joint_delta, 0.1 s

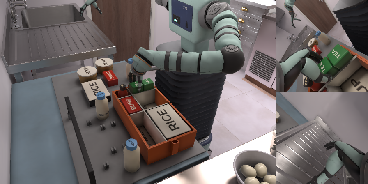R joints 87 112 -85 112 100 -54 47, 461 -459 249, 0 1 -100, 100 -9 0, 81, tips 13 -22 96, 18 101 97, 3 101 98. L joints 57 70 -55 103 129 -70 -36, 454 207 115, 1 0 -100, -1 100 0, 45, tips 14 -10 105, 18 -68 105, 4 -68 106. Torso joints 250. Base. Camera 780 924 649, -34 -73 -59, -91 42 0

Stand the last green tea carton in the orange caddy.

R500501500500500500500500t500501501i500500499m500500500 L515510504508515488514513t500506500i500494500m500494500 B500500500
